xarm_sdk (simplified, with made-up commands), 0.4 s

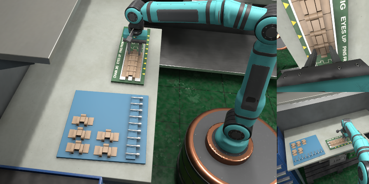R 602 -260 30, 0 0 -100, 99 -15 0, 40. Camera 684 813 896, -7 -68 -73, -100 6 5
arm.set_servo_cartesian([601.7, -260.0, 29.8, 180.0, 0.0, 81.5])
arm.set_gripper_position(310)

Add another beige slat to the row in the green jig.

arm.set_servo_cartesian([601.6, -259.7, 28.3, 179.8, 0.0, 81.5])
arm.set_gripper_position(418)
